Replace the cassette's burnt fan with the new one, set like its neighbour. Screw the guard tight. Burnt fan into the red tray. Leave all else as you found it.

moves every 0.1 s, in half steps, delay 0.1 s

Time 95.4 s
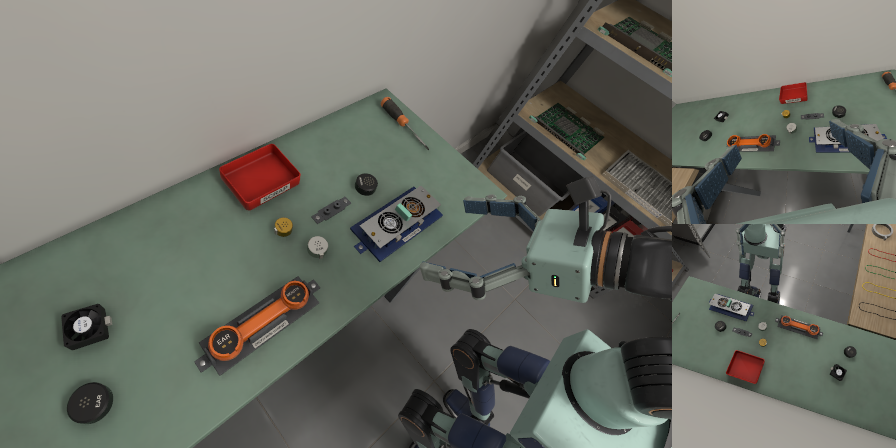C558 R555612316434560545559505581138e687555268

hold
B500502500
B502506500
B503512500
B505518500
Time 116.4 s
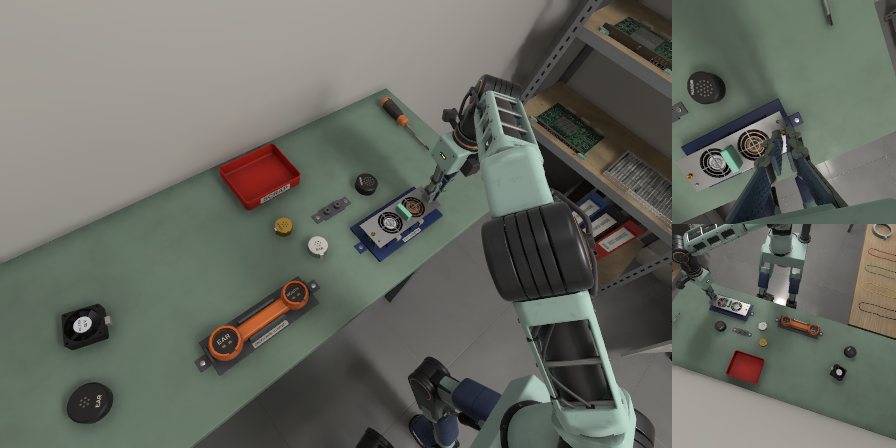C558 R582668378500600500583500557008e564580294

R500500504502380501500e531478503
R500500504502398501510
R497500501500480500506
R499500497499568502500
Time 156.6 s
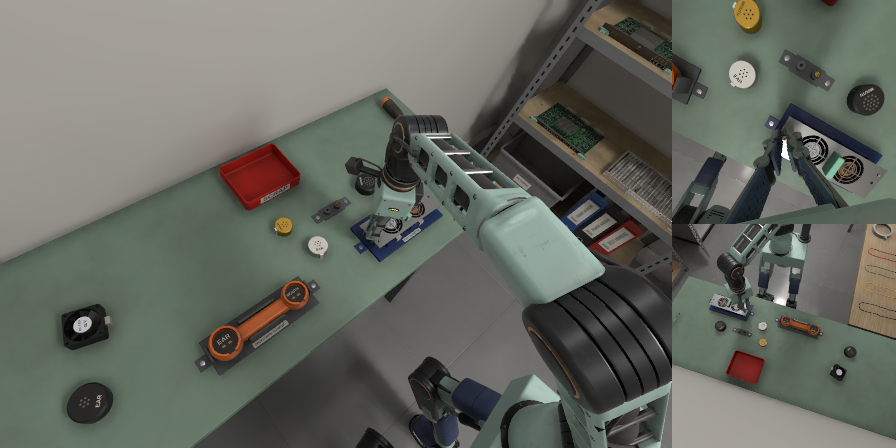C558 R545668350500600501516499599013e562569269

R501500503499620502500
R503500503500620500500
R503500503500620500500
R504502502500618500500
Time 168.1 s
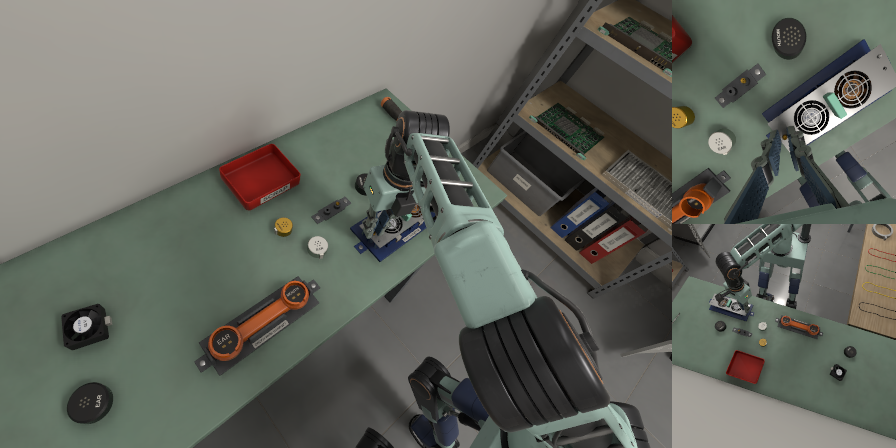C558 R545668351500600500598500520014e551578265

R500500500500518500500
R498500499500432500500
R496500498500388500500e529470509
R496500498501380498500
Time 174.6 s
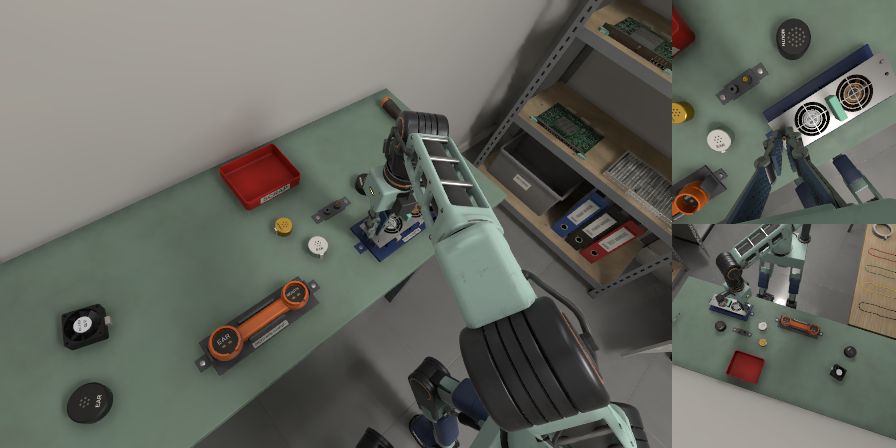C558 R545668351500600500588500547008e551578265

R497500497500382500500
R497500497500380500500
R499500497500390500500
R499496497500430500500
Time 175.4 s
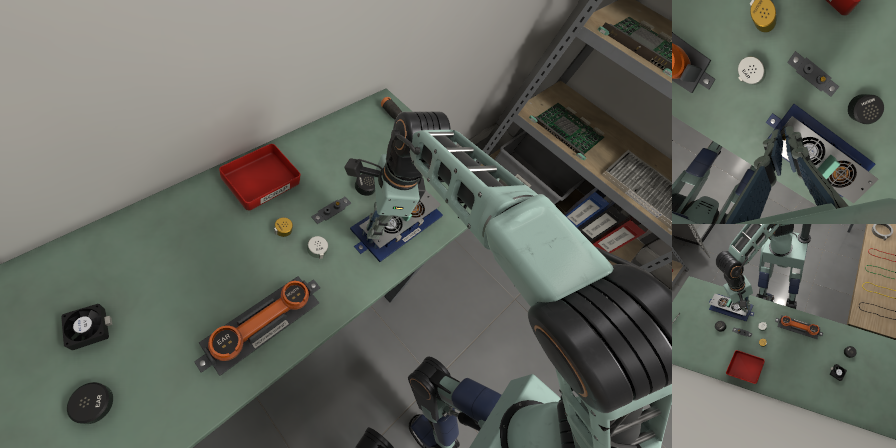C558 R544667350500600500499500600008e564568269

hold
hold
hold
R500502500
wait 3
R500496500e493502497
R497490501500502500500
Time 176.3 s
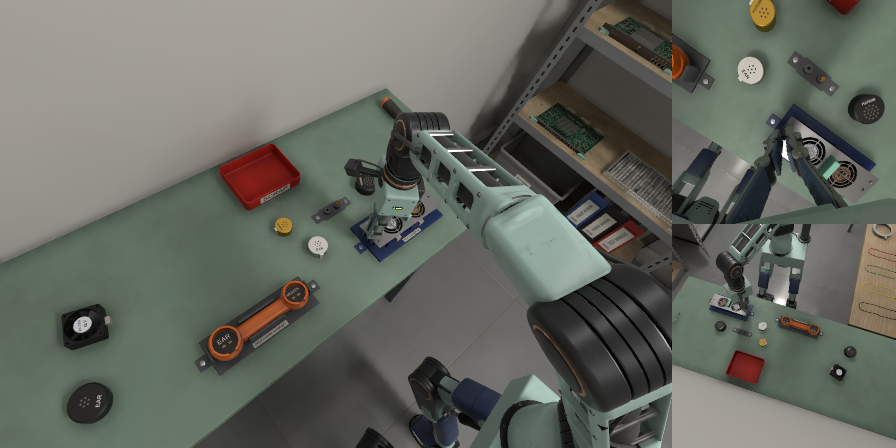C558 R544667350500600500499500600008e564568269

R493478506500508500500
R486470511500516500500
R467476524500534500500
R452490537500552500500
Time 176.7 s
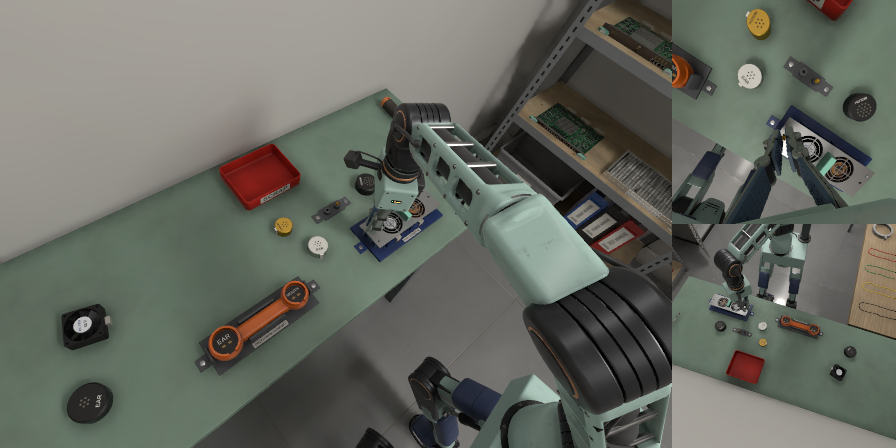C558 R543663351500600500505500600008e562569269

R442500544500560500500
R441502541500560500500
R441506541501560503500
R443512542501560503500
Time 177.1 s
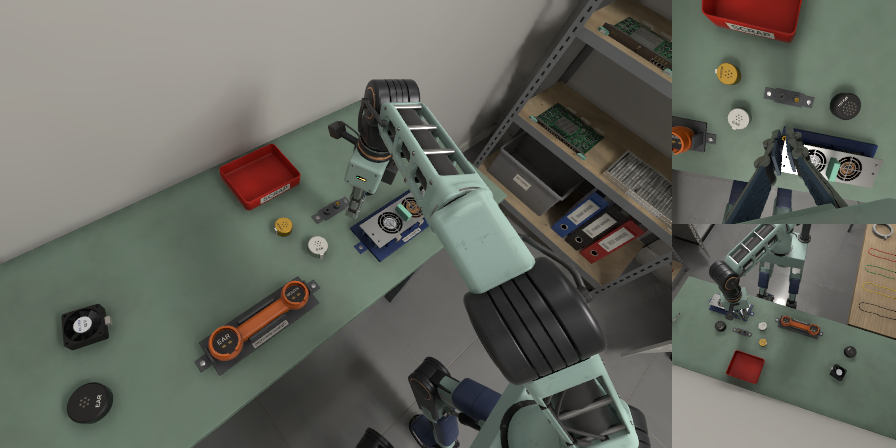C558 R531662360501600499545500589008e553579276

R453522535502550501500
R463532527502540501500
R478530514501522503500
R493522506501508503500
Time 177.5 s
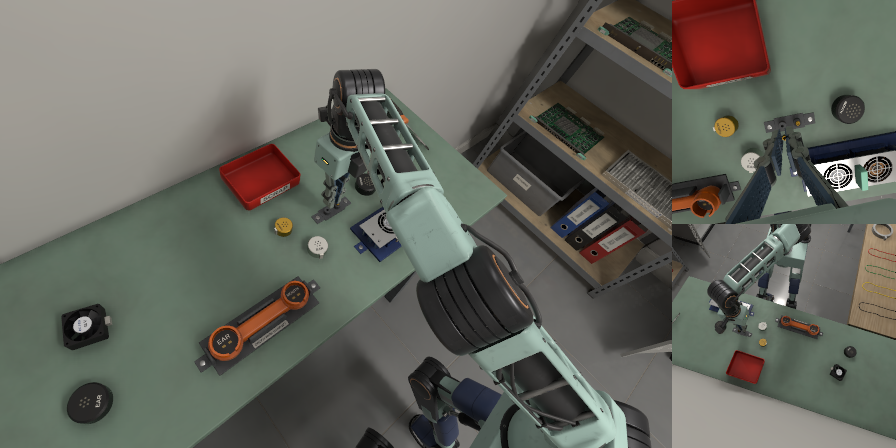C558 R521666367501600500575499566008e548591284

R500510500
hold
hold
hold
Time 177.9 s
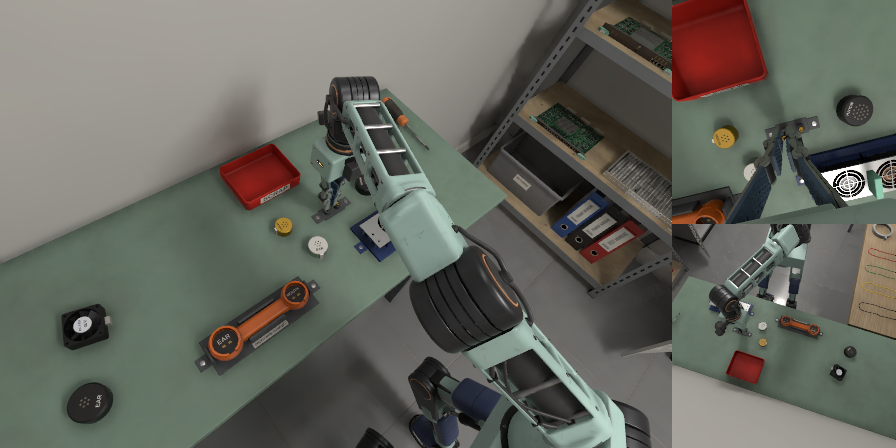C558 R520669368500600500578500563008e547592284

hold
R500502500
R500506500
R500508500
R500510500
R501510498
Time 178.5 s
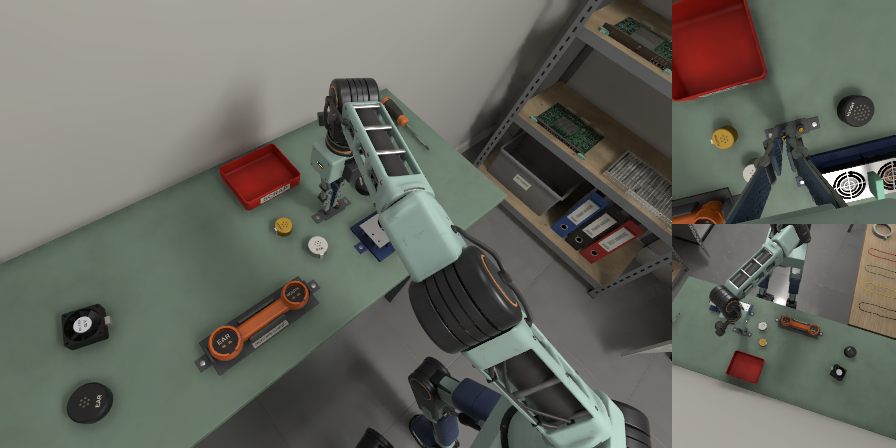C558 R520670368500600500578500563008e547592284

R501508498
R500508500
R500510500
R500510500
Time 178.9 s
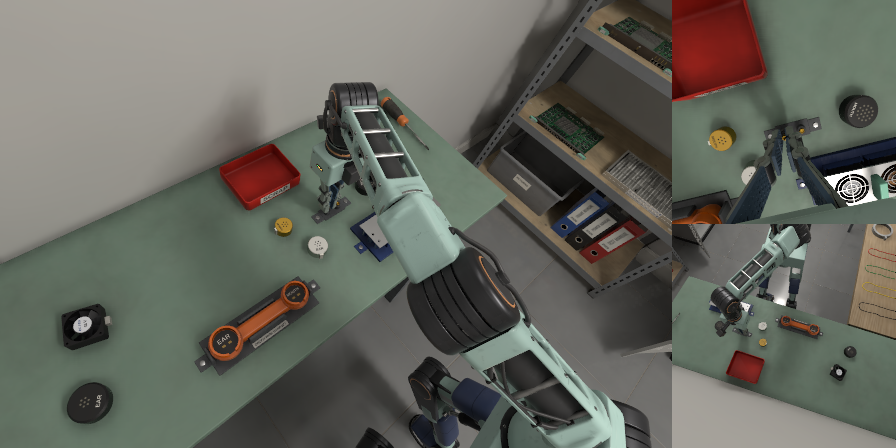C558 R520672368500600500578500563008e546593284

R500508500
R500508500
R500508500
R500500500
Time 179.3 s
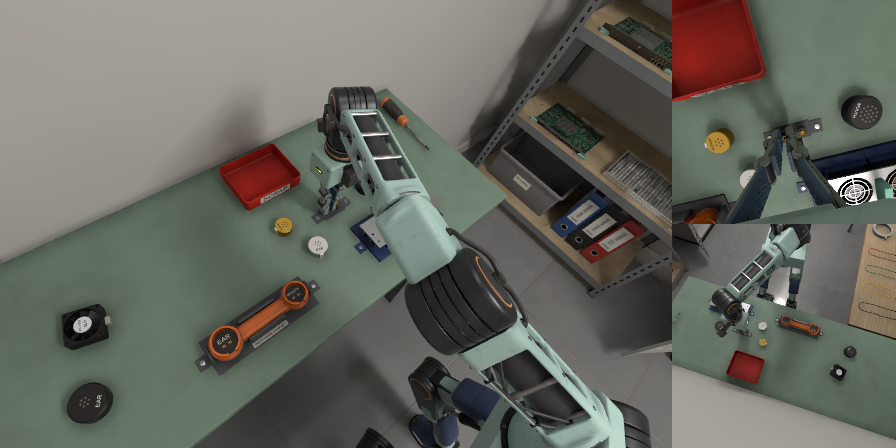C558 R520674368500600500578500563008e546593284

hold
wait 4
R500500500500500500510
R500500500500500500506
hold
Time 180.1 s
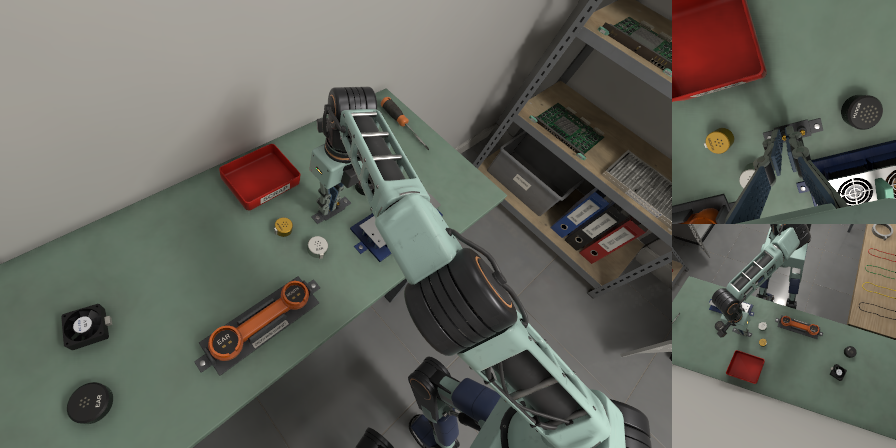C558 R520674368500600500578500563012e546593284

hold
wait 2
R500490500
R500478500
R506458501504500502500
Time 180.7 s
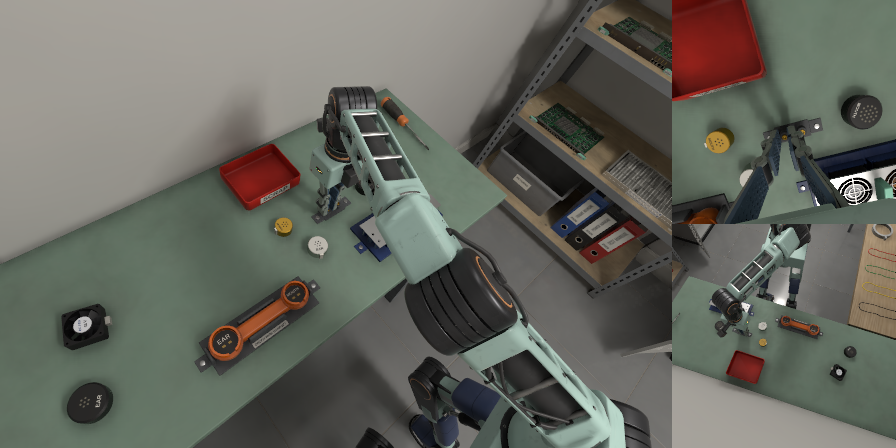C558 R520673368500600500578500563014e546593284

R519444498506500505522
R544442491517500515500
R569450488528500524500
R590464482535500529500
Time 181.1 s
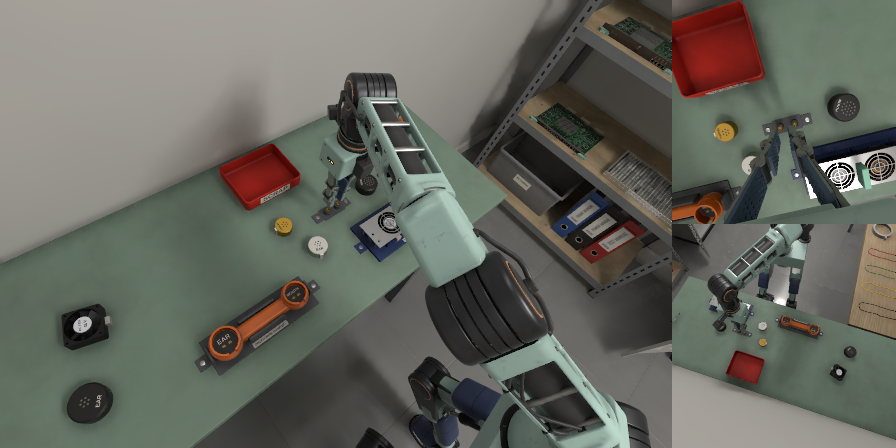C558 R525663367495600507578500563022e550584278

R599480482537500530500
R601492481537500530500e609414427
R601494481537500530500e613430442
R598496484538502528500e631438464
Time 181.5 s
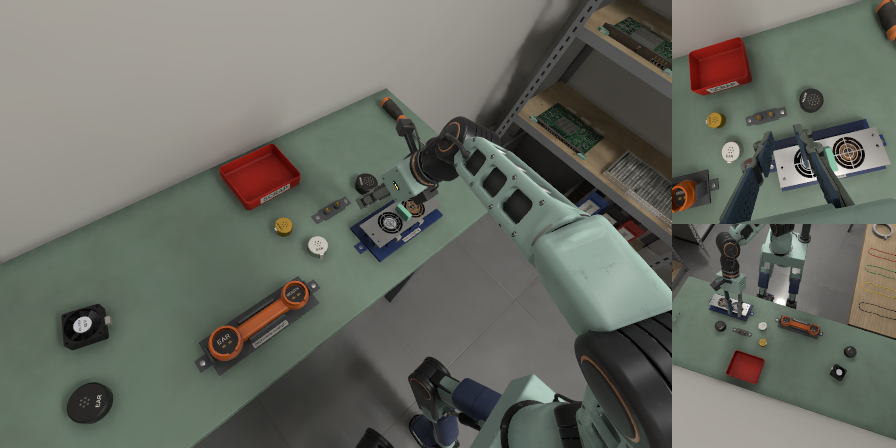C558 R545657363472590533577501564036e571561259

R585500487531502523500e640450488
R576510484525500518500e622470503
R559514487520500514500e569488508
R534516494514500509500e532496512
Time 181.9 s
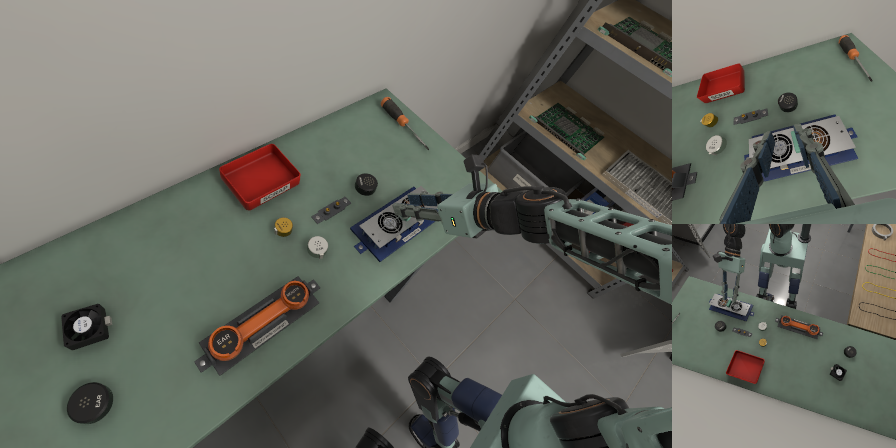C558 R563657360456572554578501563036e600551255

R515514500e517498515
R504508502502500501500e509500509
Re503500503
hold
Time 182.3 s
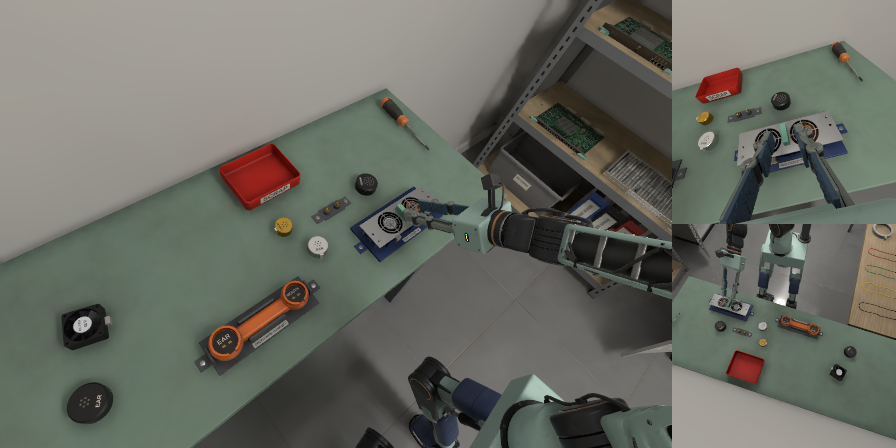C558 R568659359453566558578500563036e605550257

hold
hold
R497504503
R492508507e487502514
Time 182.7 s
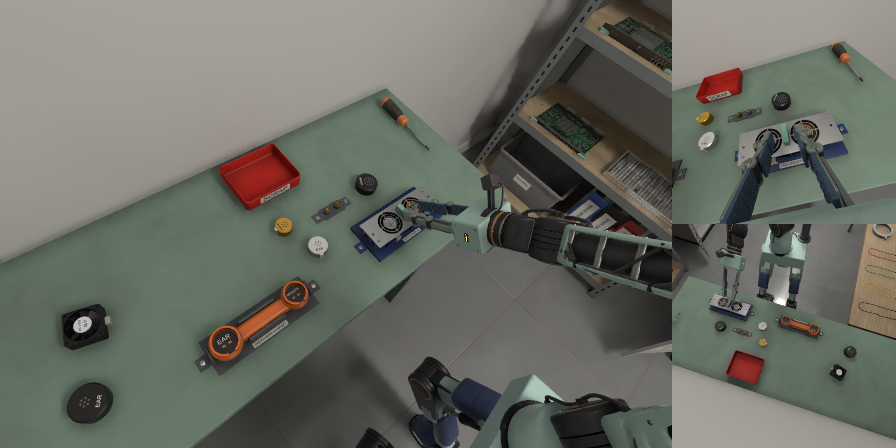C558 R568659359453566558578500563036e605550257

R489514515e440510516
R484522517
R483526514
R488522512500498500500
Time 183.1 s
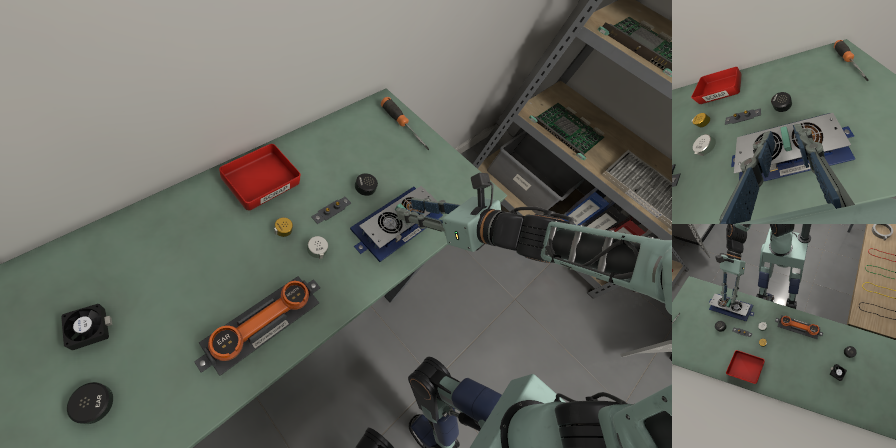C558 R565663362453566558578500563036e594552260

R494514508
R497510505
hold
hold
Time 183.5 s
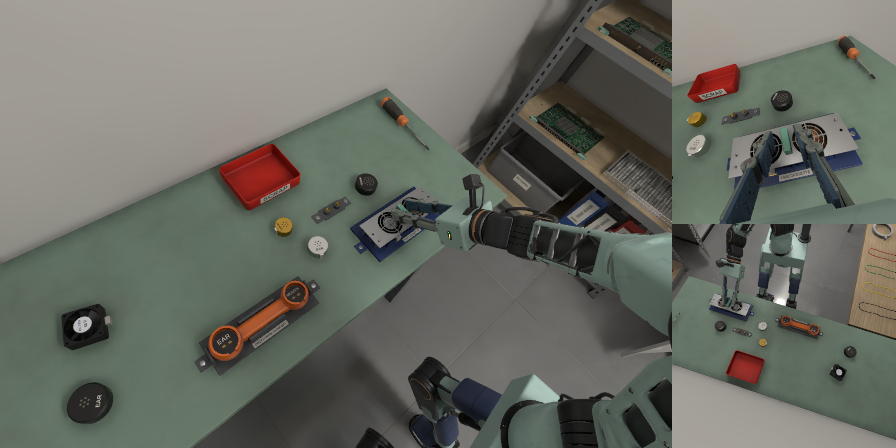C558 R564666363452566558577500564036e585556264

R500500500
R500500500500500500464
hold
hold
hold
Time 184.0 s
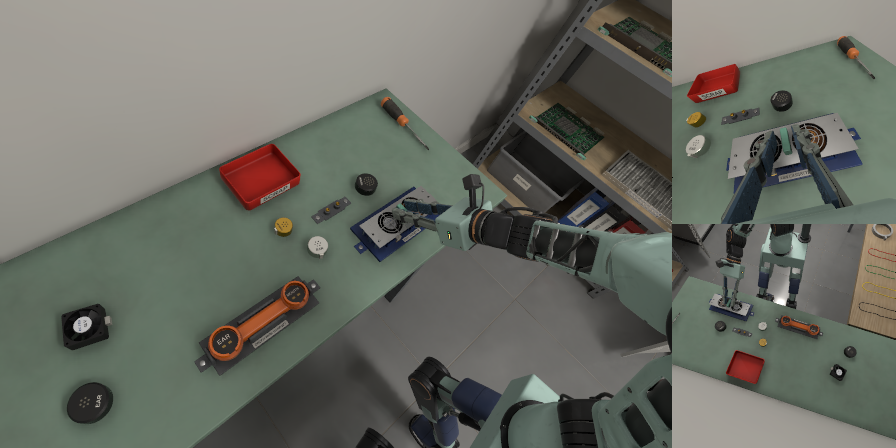C558 R564666363452566558577500564024e584556264

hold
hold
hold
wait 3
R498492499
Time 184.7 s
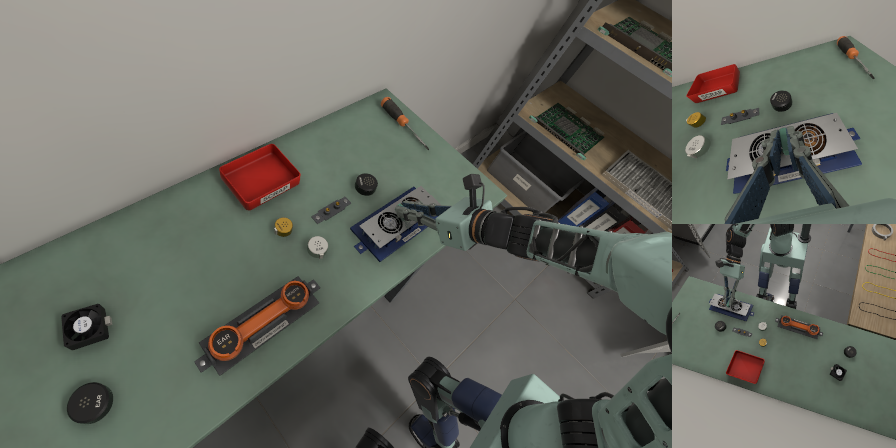C558 R564666364452566558577500564012e584556264

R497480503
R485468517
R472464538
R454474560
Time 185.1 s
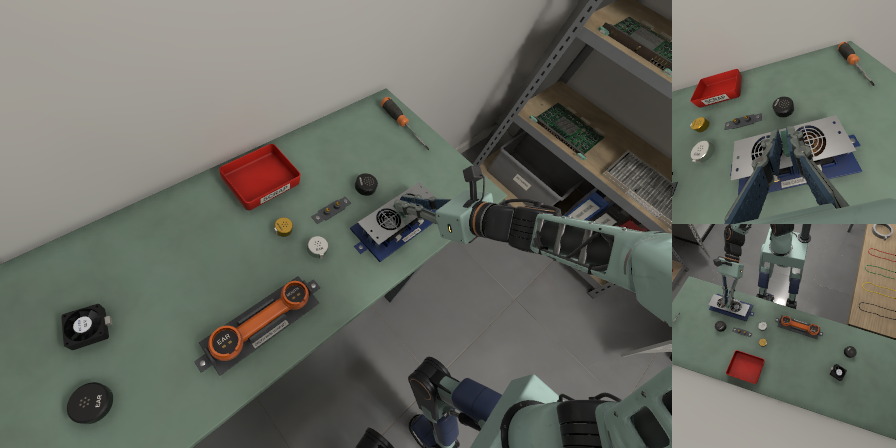C558 R561662366452566557577500564013e588554263

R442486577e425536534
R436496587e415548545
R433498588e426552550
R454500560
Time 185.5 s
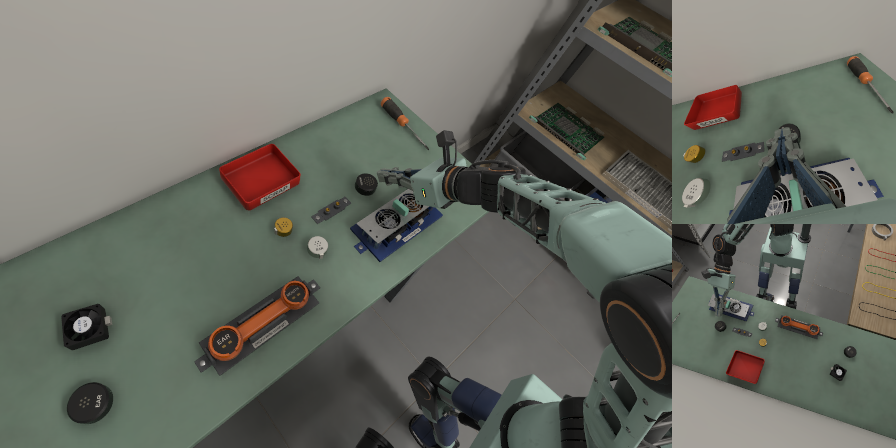C558 R549659383453567557577500564000e576561270

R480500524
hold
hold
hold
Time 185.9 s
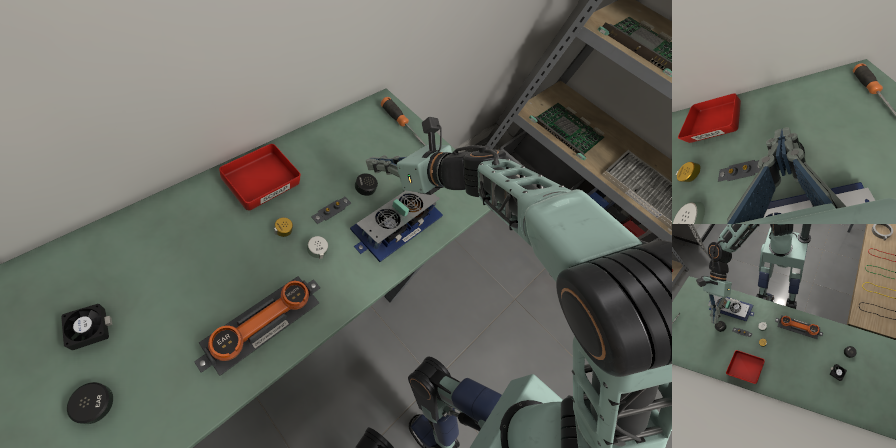C558 R545659388452567557577500564000e570565274

R503494499500500500500
R506488492
R522486472498500499500
R540490452497500497536
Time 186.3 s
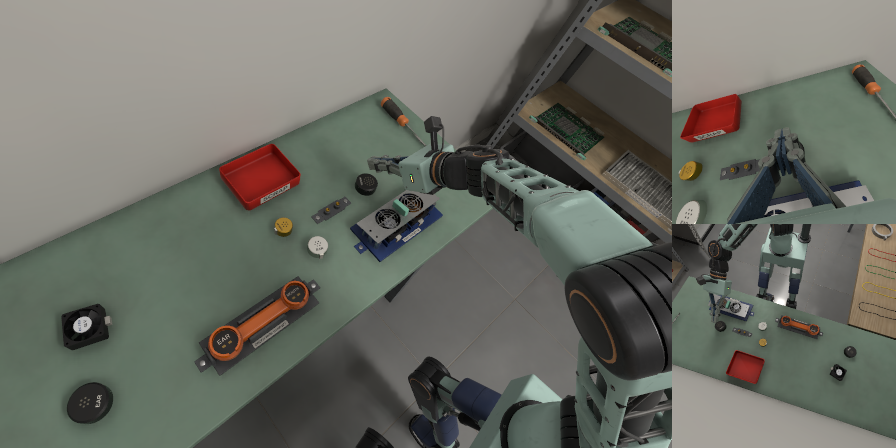C558 R546658387452567557577500564000e571564273

R556492431497500497500
R564498419496500498500
R564502419495500497500e603458453
R556504431e621464463
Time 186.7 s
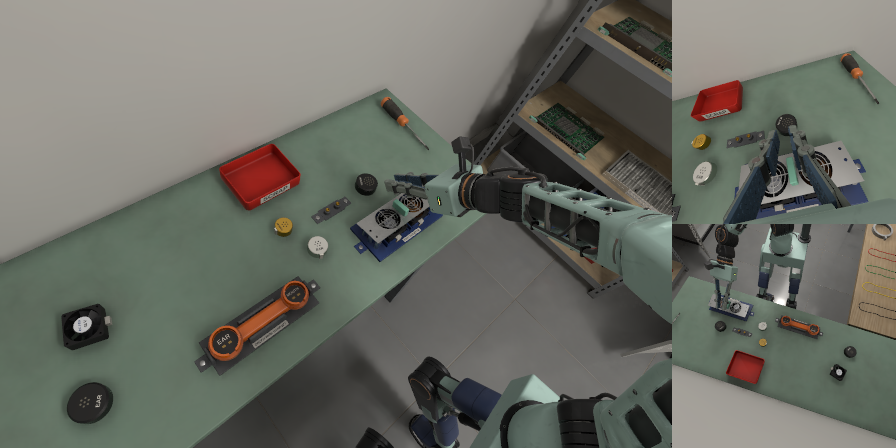C558 R558656372454569556577500564026e586555264

R540504448497500497500e620474478
R525502470496500498500e600488493
R510504487e555496501
Re515500500
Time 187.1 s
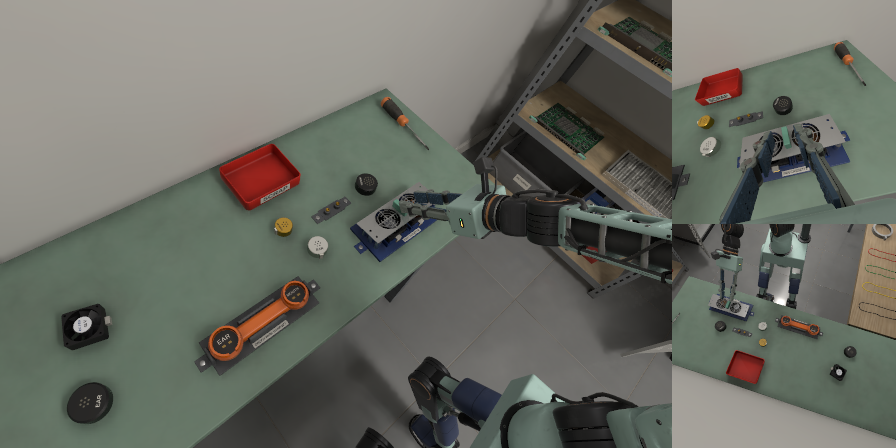C558 R565657362454570555577500564036e611550259

R502500501
hold
R500500500
hold
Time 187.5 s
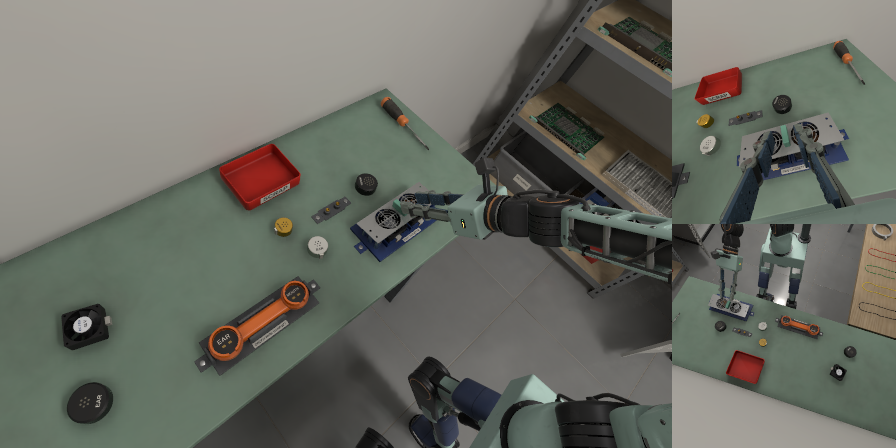C558 R566657362455571555577500564036e614550259

hold
hold
R497504503495500496500
R494510504493500492500
R488522508493500492500
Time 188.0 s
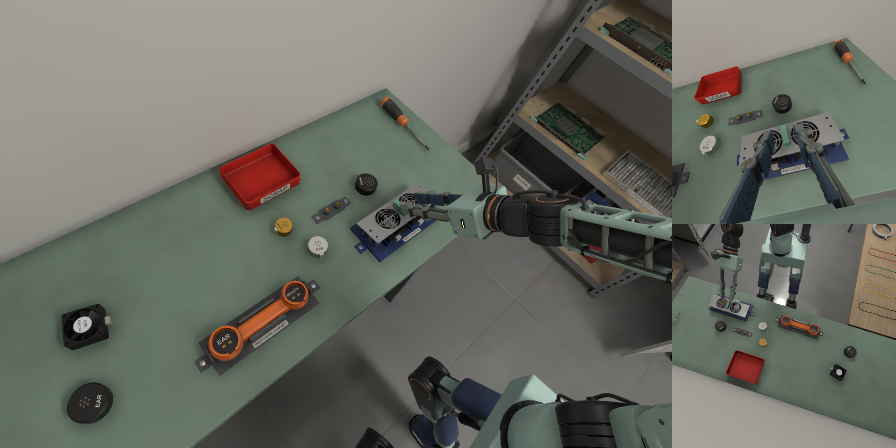C558 R565657362455572554577500564036e612550259

R485528513495500496500
R484530517
R489526515
R493518510500500500500
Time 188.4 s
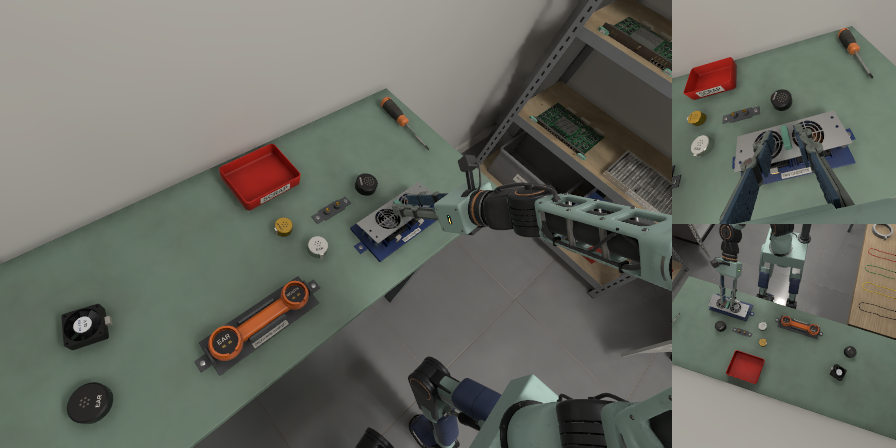C558 R562663364458576551577500564036e596552262

R495510506
hold
hold
hold
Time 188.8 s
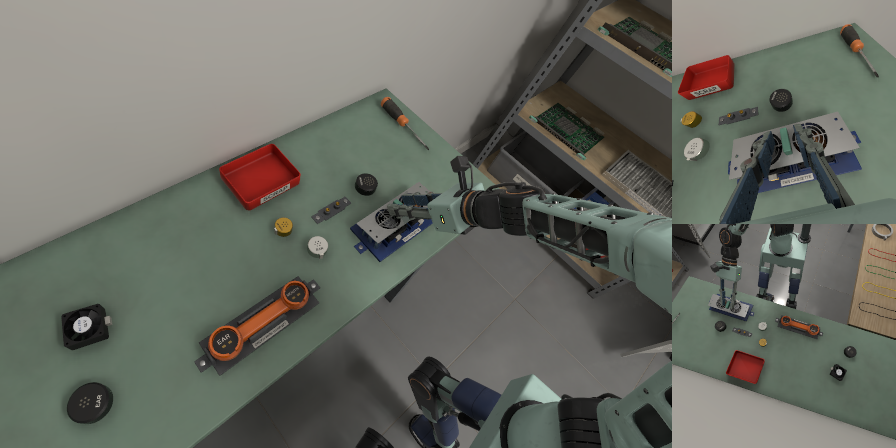C558 R561665366458576551577500564036e590554265

R500500500500500500464
hold
hold
hold
hold
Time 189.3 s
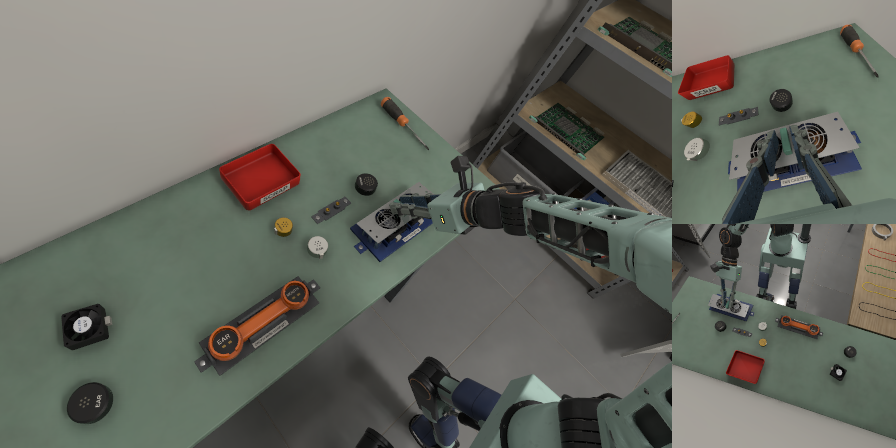C558 R561665366458576551577500564017e590554265

hold
hold
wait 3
R500492500
R499482502
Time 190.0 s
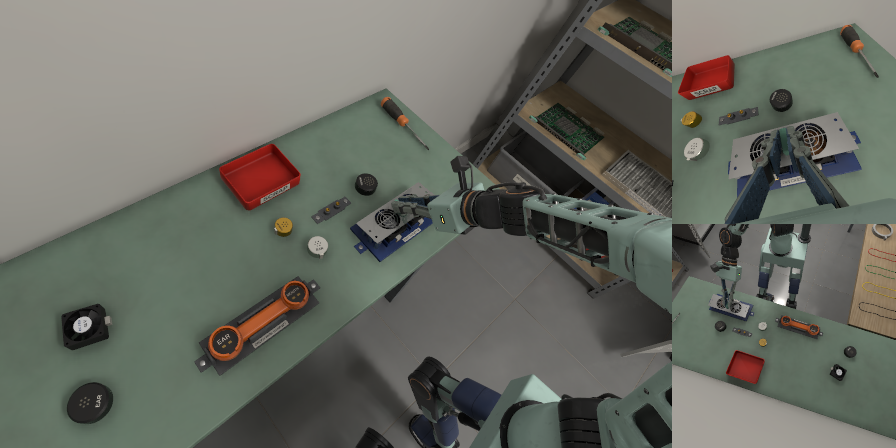C558 R561665366458576551577500564012e590554265

R488470516
R472464536504500502500
R456474557505500504500
R444486573506500505500
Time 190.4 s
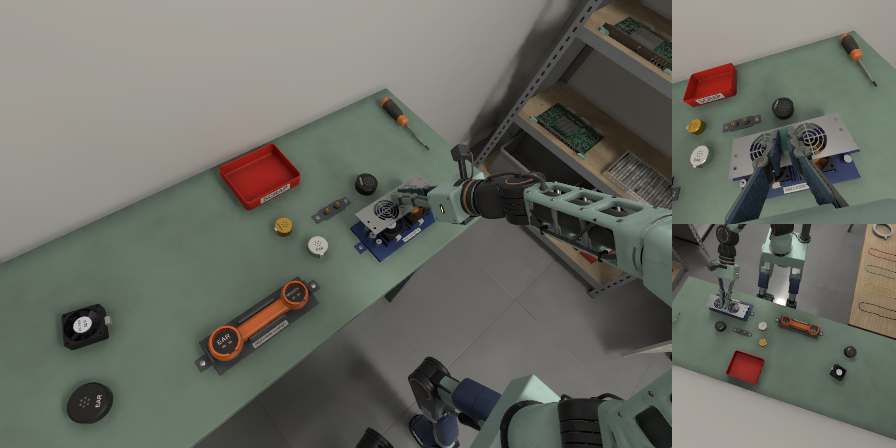C558 R559660370458575551577500564012e591554264

R436494585506500505500
R434496586506500505500e425550553
R435498589508500506500e433552555
R436502587508500506500e446552554
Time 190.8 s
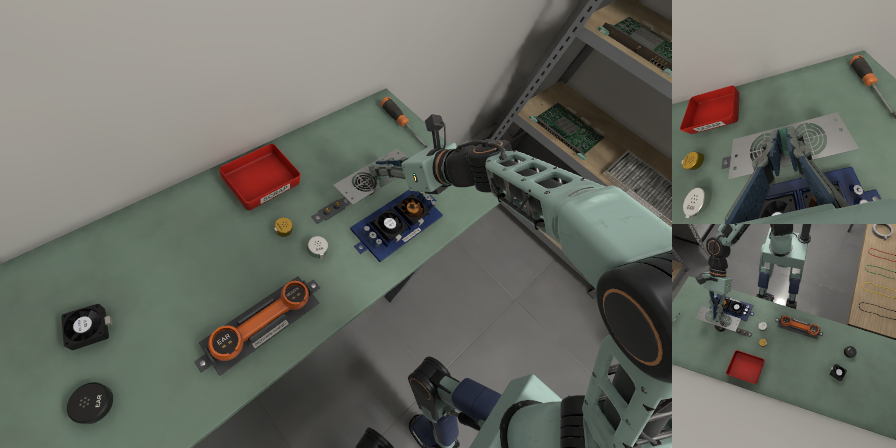C558 R546658387456572553577500564012e575563274

R442514579508500506500e456554552
R449526567506500505500
R466540546505500504500
R482546525
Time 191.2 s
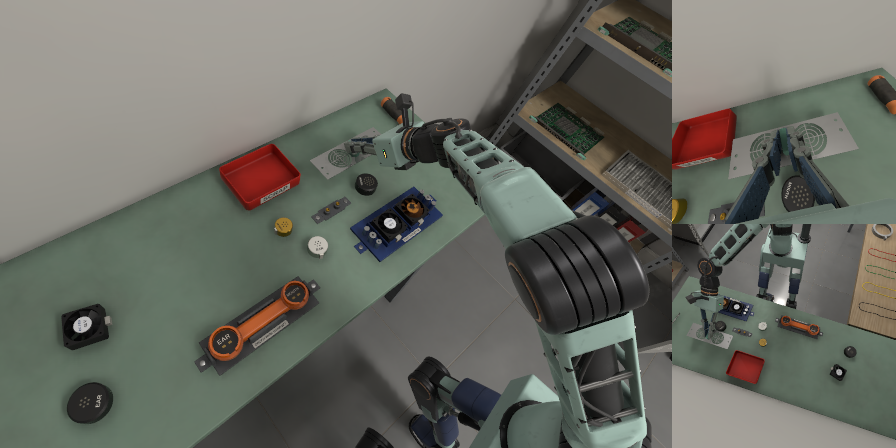C558 R533662404453568556577500564012e564575286

R494538508504500502500
R499524502
R502510501
R500502500
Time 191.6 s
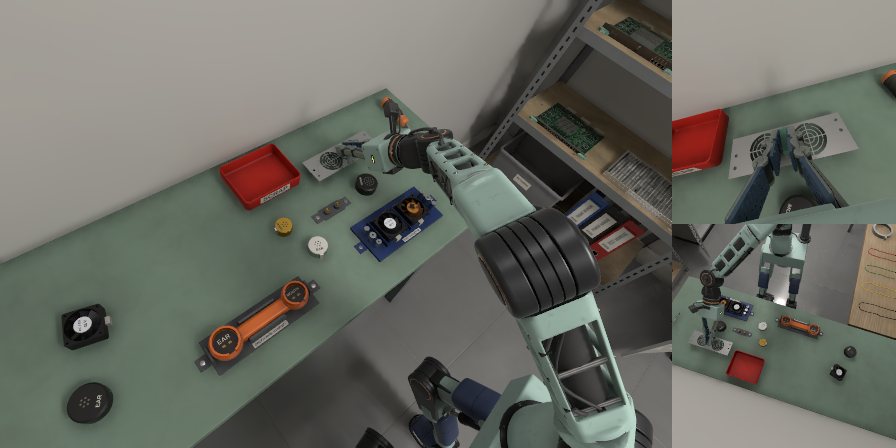C558 R531670407452567557577500564012e561580291

hold
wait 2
R501500498
R500504500
R500506500
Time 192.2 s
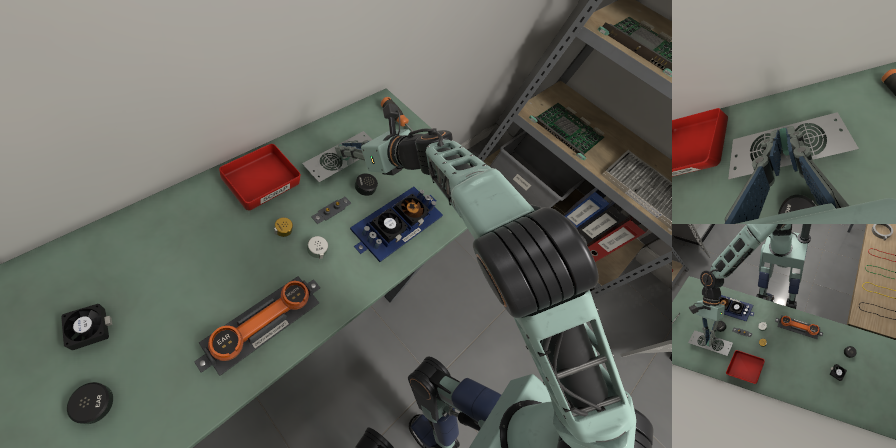C558 R531670407452567557577500564012e561580291

R500508500
R501510498
R500512500
R500510500
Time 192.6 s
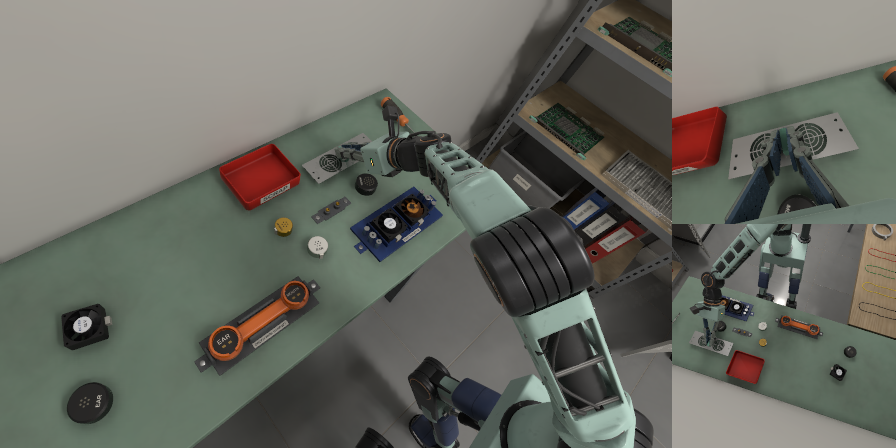C558 R530672407452567557577500564012e561581291

R500508500
R501510498
R502510501
R500510500
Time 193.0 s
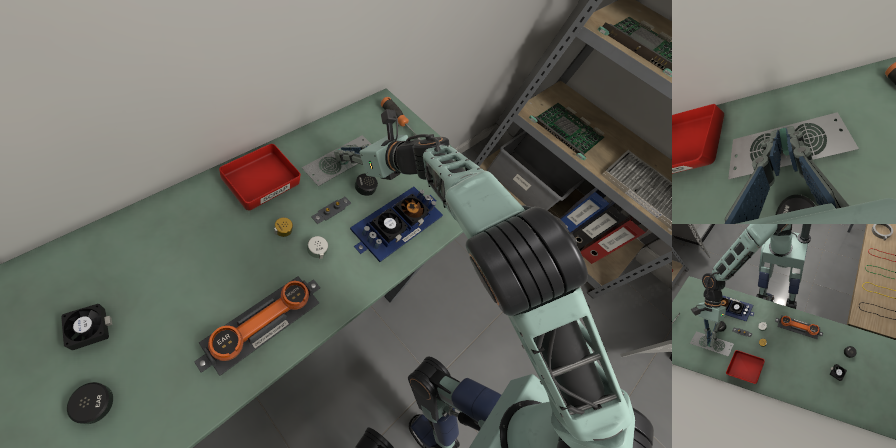C558 R531675407452567557577500564012e560582292

R500510500
R500500500500500500500
hold
hold
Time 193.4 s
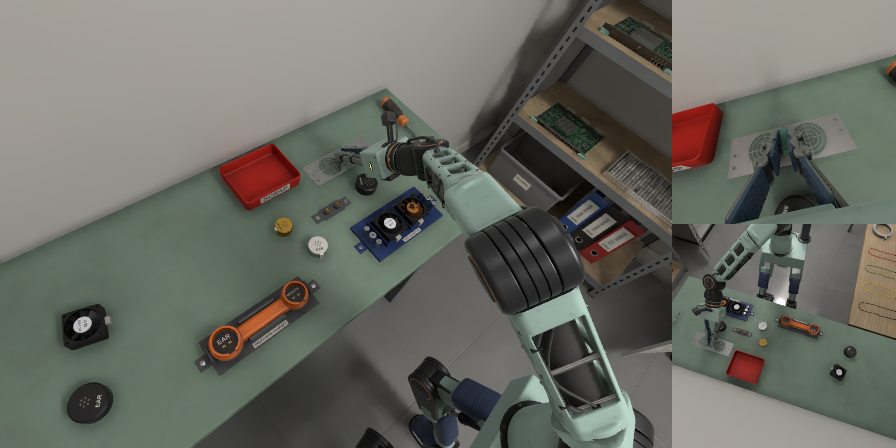C558 R531675407452566557577500564012e560583293

hold
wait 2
R500500500500500500524
hold
hold
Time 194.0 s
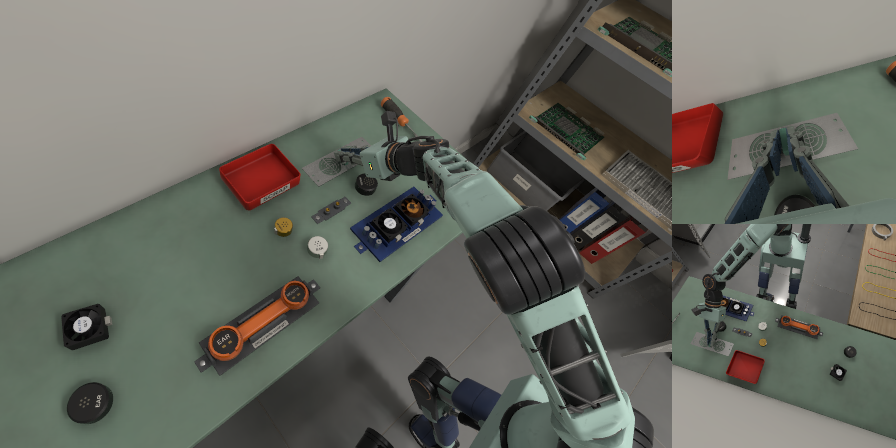C558 R531675408452566557577500564014e560583293

hold
hold
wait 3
R500492500501500498500
R501480498
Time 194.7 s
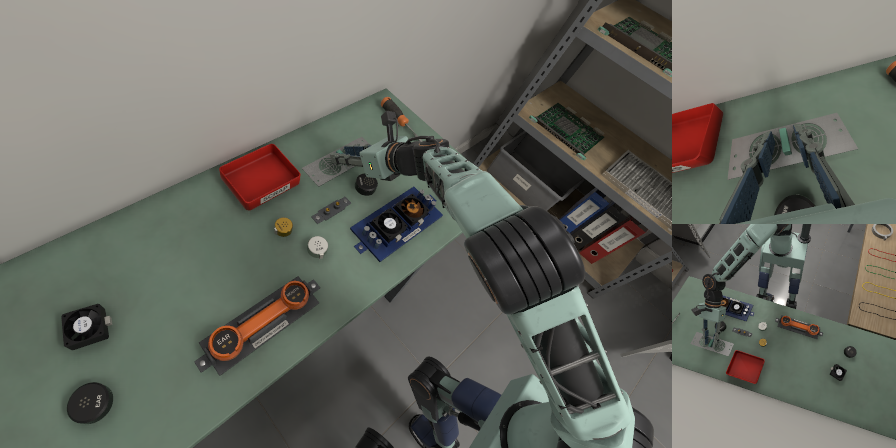C558 R531675408452567557577500564036e560583293

R503458497
R510446492500500500528
R530442472
R554450450
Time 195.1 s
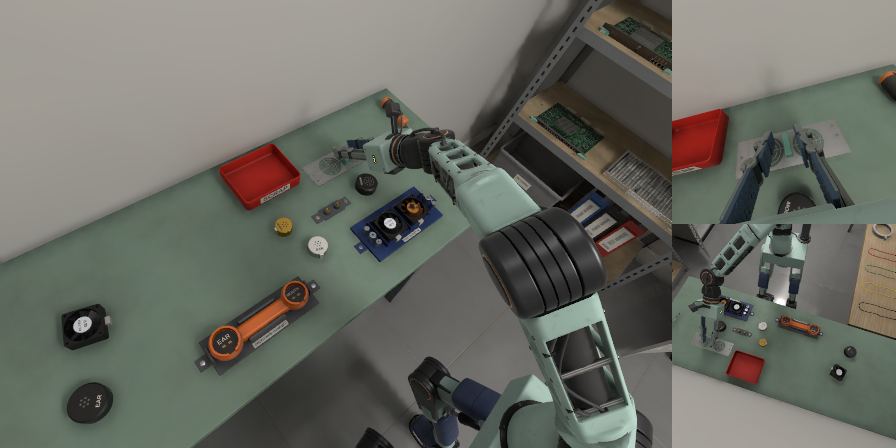C558 R532667407452567557577500564036e563578289

R570468433
R584486422500500500500e554444450
R589498418
R592502415499500502500
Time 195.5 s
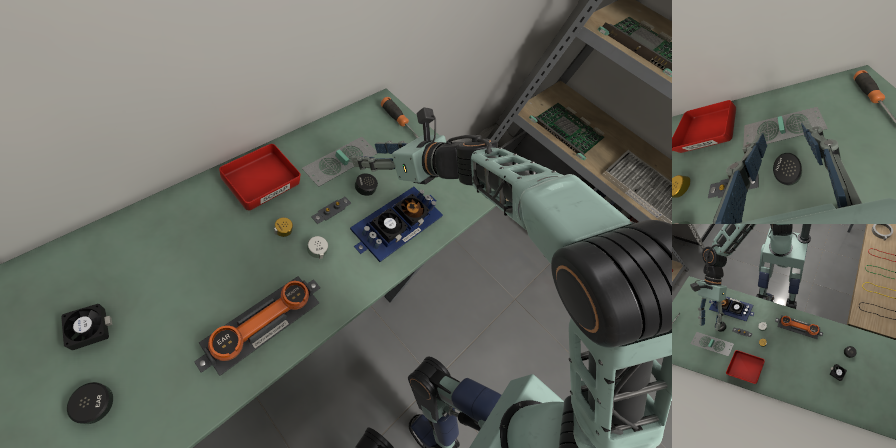C558 R546659393452566558577499564064e573565279

R589506418
R584510422500500500500
R568518434
R551528451e523492489
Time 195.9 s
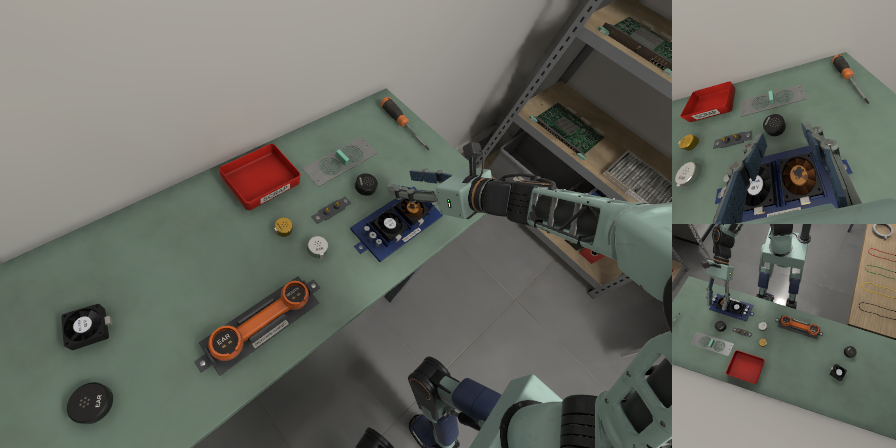C558 R565660375452565559577500564064e590555270

R530530474
R510524492
R500514500
R500506500500502500500
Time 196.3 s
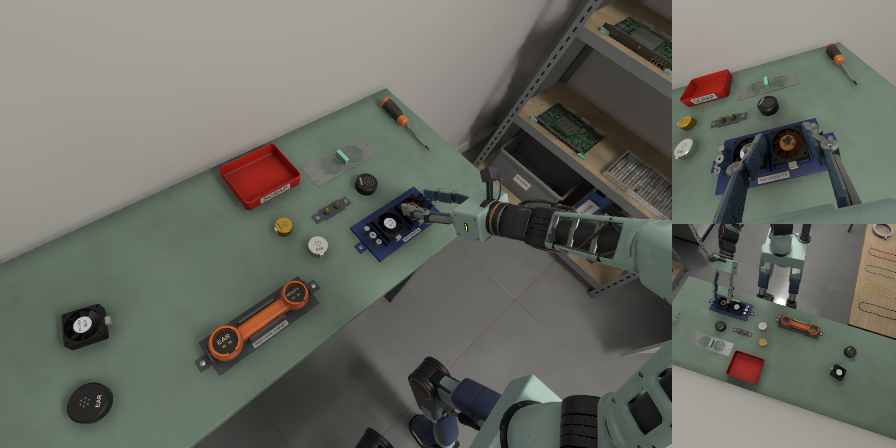C558 R572665368452565559577500564064e591555269

R500500500
R500500500500500500500
hold
hold
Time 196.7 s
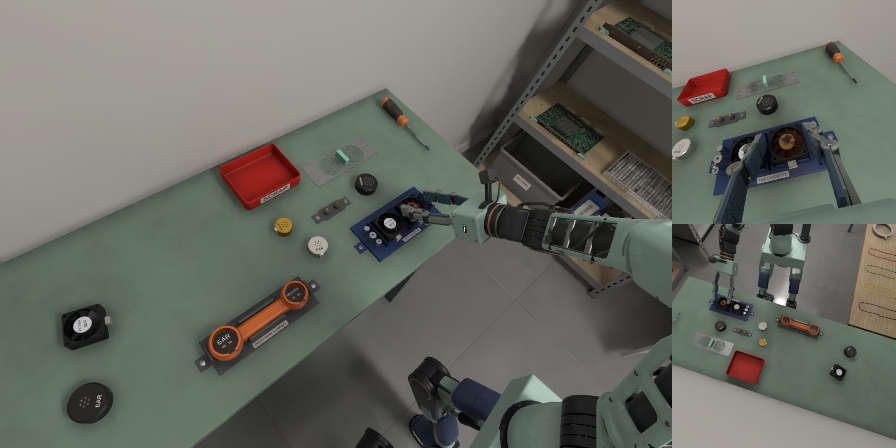C558 R572666368452565559577500563064e590556270

hold
R499504502
R497506503
R496508505
R498508504
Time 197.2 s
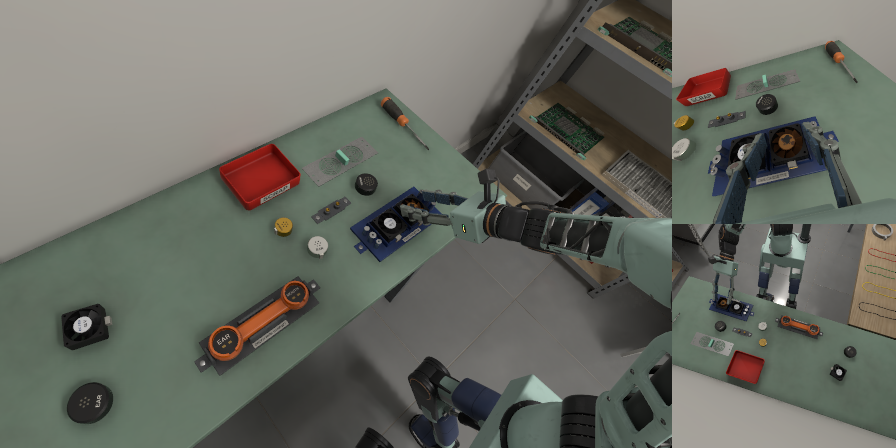C558 R571667369452565559577500563064e589556271

R499508502
R500510500
R500512500
R500510500
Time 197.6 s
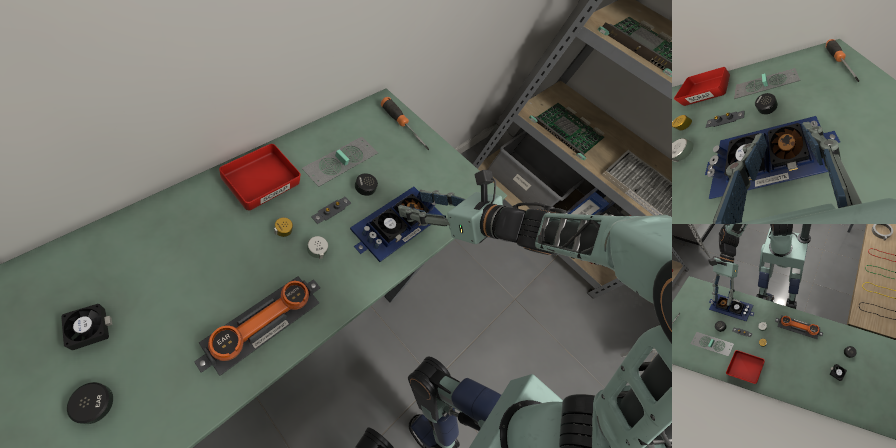C558 R571669369452565559577500563064e586557272

R500510500
R500508500
R500504500
hold
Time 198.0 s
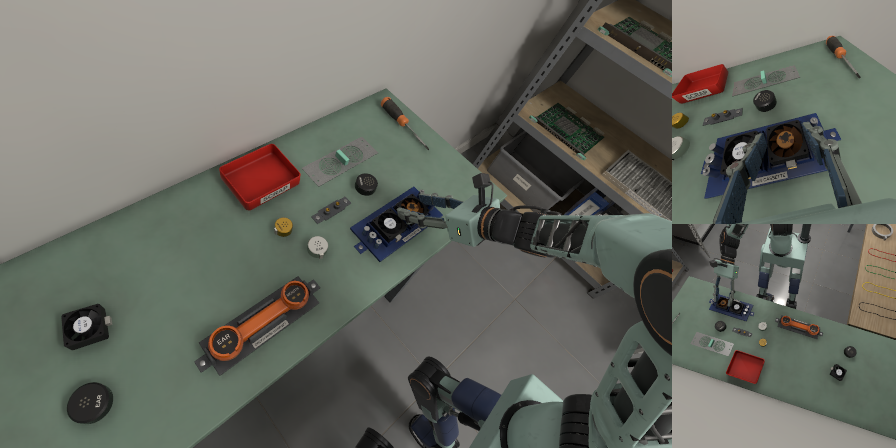C558 R571671369452565559577500563064e584559274

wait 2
R500500500500500500460
R500500500500500500460
R500500500500500500460
R500500500500500500490
